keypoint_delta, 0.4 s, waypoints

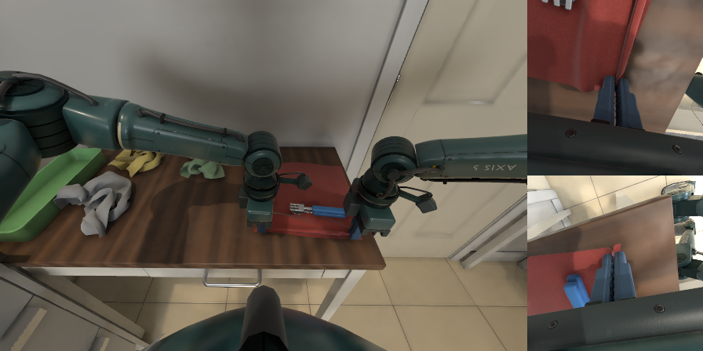R 209 414 267, 0 100 0, -8 0 -100, 2. L -4 414 285, 0 100 1, -9 1 -100, 4. Base. Head 0 42. Camera 1278, 0 67 74, 100 0 0

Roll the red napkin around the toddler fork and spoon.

R502483521500501480499496472 L500483521500497484500501475 B500500500
